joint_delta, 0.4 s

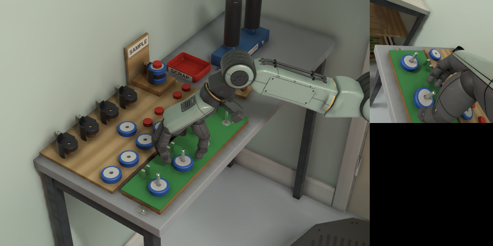R joints -19 -2 113 2 -74 -3, 522 180 57, 0 0 -100, 93 38 0, 56, tips 19 18 149, 30 94 150, 8 94 150, -13 50 78. Torso joints 632. Base. Camera 195 1219 1071, 23 -73 -64, -96 -29 0

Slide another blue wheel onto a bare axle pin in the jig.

R541561511525424466499t500500500i500501500m500501500r500499501 B500500500
